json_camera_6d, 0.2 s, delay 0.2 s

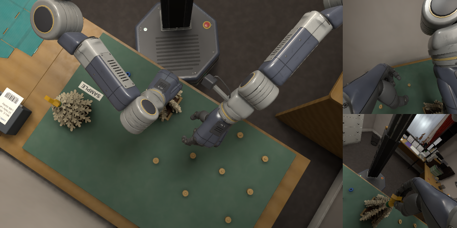R -28 -76 917, 0 12 99, 51 -86 11, 6, tips 16 37 124, 25 59 125, 8 57 125, -10 43 56, -22 42 50. L 51 39 848, -41 -2 91, 40 -91 15, 30, tips 15 -16 125, 15 -78 126, 6 -44 74, -10 -40 66, -21 -39 60. Base. Camera 1173, 0 -12 -99
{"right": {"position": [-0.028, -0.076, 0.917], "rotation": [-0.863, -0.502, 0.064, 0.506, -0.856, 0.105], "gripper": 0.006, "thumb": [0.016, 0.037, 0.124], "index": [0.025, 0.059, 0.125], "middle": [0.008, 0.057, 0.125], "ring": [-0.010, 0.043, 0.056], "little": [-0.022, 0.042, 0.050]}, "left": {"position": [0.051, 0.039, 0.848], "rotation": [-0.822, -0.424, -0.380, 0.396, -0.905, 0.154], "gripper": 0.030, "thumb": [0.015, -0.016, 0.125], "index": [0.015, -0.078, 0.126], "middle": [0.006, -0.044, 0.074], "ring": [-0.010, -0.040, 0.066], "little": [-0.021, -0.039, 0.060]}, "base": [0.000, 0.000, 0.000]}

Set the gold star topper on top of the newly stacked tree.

{"right": {"position": [-0.027, -0.077, 0.918], "rotation": [-0.862, -0.502, 0.065, 0.506, -0.856, 0.105], "gripper": 0.000, "thumb": [0.020, 0.064, 0.112], "index": [0.022, 0.047, 0.121], "middle": [0.005, 0.041, 0.117], "ring": [-0.010, 0.043, 0.055], "little": [-0.021, 0.041, 0.051]}, "left": {"position": [0.051, 0.038, 0.848], "rotation": [-0.822, -0.425, -0.378, 0.397, -0.905, 0.154], "gripper": 0.030, "thumb": [0.015, -0.016, 0.125], "index": [0.015, -0.078, 0.126], "middle": [0.006, -0.044, 0.074], "ring": [-0.011, -0.040, 0.065], "little": [-0.020, -0.039, 0.060]}, "base": [0.000, 0.000, 0.000]}
